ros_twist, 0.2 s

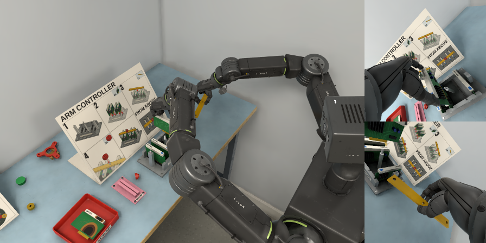R 607 -219 1003, 0 0 -100, 96 29 0, 15, tips 13 24 104, 20 52 105, 5 52 105, -9 36 47, -17 33 44. L 639 -6 1059, -1 0 -100, -100 0 1, 56, tips 12 7 104, 13 -87 104, 6 -37 53, -9 -36 47, -18 -35 42. Base. Camera 119 593 1818, 42 -58 -70, -81 -59 1

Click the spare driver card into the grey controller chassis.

right_twist: {linear: {x: 0.000, y: -0.003, z: 0.000}, angular: {x: 0.00, y: 0.00, z: 0.00}}
right_gripper: {position: 0.001}
right_thumb: {thumb_x: 0.000, thumb_y: 0.000, thumb_z: 0.000}
right_index: {index_x: 0.000, index_y: 0.000, index_z: 0.000}
right_middle: {middle_x: 0.000, middle_y: 0.000, middle_z: 0.000}
right_ring: {ring_x: 0.000, ring_y: 0.000, ring_z: 0.000}
right_little: {little_x: 0.000, little_y: 0.000, little_z: 0.000}
left_twist: {linear: {x: 0.000, y: -0.073, z: -0.116}, angular: {x: 0.00, y: 0.00, z: 0.00}}
left_gripper: {position: 0.041}
left_thumb: {thumb_x: 0.000, thumb_y: 0.000, thumb_z: 0.000}
left_index: {index_x: 0.000, index_y: 0.000, index_z: 0.000}
left_middle: {middle_x: 0.000, middle_y: 0.000, middle_z: 0.000}
left_ring: {ring_x: 0.000, ring_y: 0.000, ring_z: 0.000}
left_little: {little_x: 0.000, little_y: 0.000, little_z: 0.000}
cmd_vel: {linear: {x: 0.000, y: 0.000}, angular: {z: 0.00}}
